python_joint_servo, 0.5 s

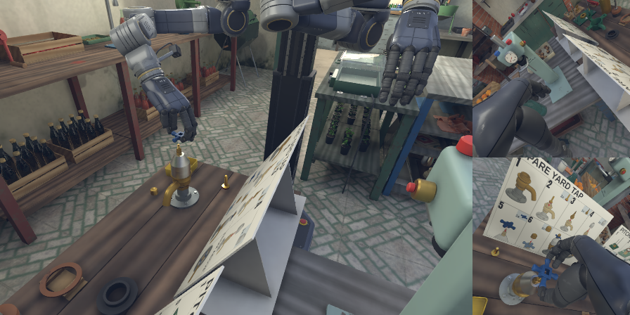R joints 44 88 -88 77 114 -65 -48, 540 -136 217, 0 1 -100, 25 97 0, 44, tips 15 17 125, 24 81 126, 6 71 124, -10 41 58, -22 41 53. L joints -36 104 60 115 -79 -103 -75, 422 293 374, 0 0 -100, -100 0 0, 96, tips 15 12 123, 21 -106 124, 4 -106 125, -13 -107 122, -28 -104 102. Torso joints 617. Base. Camera 1022 224 546, -76 -32 -56, -41 91 4
right.servo_j([0.763, 1.535, -1.530, 1.345, 1.995, -1.136, -0.839])
right.gripper.move(0.044)
right.move_thumb(0.015, 0.017, 0.125)
right.move_index(0.024, 0.081, 0.126)
right.move_middle(0.006, 0.071, 0.124)
right.move_ring(-0.010, 0.041, 0.058)
right.move_little(-0.022, 0.041, 0.053)
left.servo_j([-0.637, 1.820, 1.054, 2.001, -1.371, -1.803, -1.317])
left.gripper.move(0.096)
left.move_thumb(0.015, 0.012, 0.123)
left.move_index(0.021, -0.106, 0.124)
left.move_middle(0.004, -0.106, 0.125)
left.move_ring(-0.013, -0.107, 0.122)
left.move_little(-0.028, -0.104, 0.102)
torso.move(0.617)
base.move(0.000, 0.000, 0.000)

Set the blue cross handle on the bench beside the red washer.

right.servo_j([0.948, 1.562, -1.720, 1.768, 1.737, -0.802, -0.338])
right.gripper.move(0.029)
right.move_thumb(0.017, 0.028, 0.123)
right.move_index(0.023, 0.071, 0.125)
right.move_ring(-0.010, 0.042, 0.057)
right.move_little(-0.022, 0.042, 0.050)
left.servo_j([-0.637, 1.817, 1.059, 2.002, -1.366, -1.800, -1.317])
torso.move(0.618)
